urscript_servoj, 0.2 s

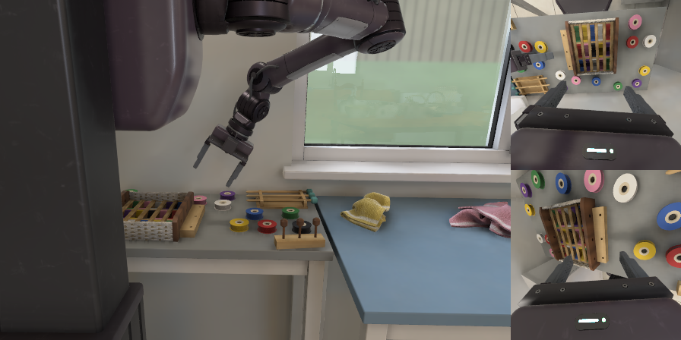R joints 88 54 -111 107 -44 10 -36, 445 -118 148, 1 51 -86, -1 -86 -51, 89. L joints 124 18 -119 95 -70 31 155, 497 72 328, 0 0 -100, 16 99 0, 110. Torso joints 798. Camera -468 -228 411, 96 0 -27, 0 -100 1
servoj([1.5337, 0.9428, -1.9398, 1.8742, -0.7717, 0.1820, -0.6368]) # right
rq_move(49) # right
servoj([2.1711, 0.3167, -2.0764, 1.6525, -1.2226, 0.5385, 2.6990]) # left
rq_move(1) # left
set_torso([0.798])

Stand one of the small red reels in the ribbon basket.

servoj([1.5349, 0.9402, -1.9414, 1.8735, -0.7748, 0.1766, -0.6364]) # right
rq_move(125) # right
servoj([2.1156, 0.4011, -2.1169, 1.7457, -1.1730, 0.4342, 2.5724]) # left
rq_move(86) # left
set_torso([0.799])
